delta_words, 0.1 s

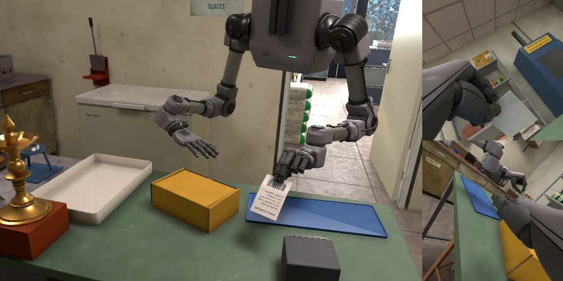R -34 536 1198, 27 93 -26, 67 -38 -64, 30, tips 55 104 74, 30 143 97, 5 154 102, -20 144 97, -44 122 85. L 198 425 849, -51 48 -72, 28 88 39, 0, tips 15 -40 123, 21 -51 125, 5 -51 124, -12 -43 56, -28 -40 51. Base. Camera 607, 1 35 94, 100 -3 0

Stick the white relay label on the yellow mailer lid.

R left 44 up 1 near 28 ccw 2 tipleft 1i500501499m500500499r500500500l500500500 L left 26 up 2 away 12 cw 10t501492497i500505498m500504498r500500500l500500500 B500500500
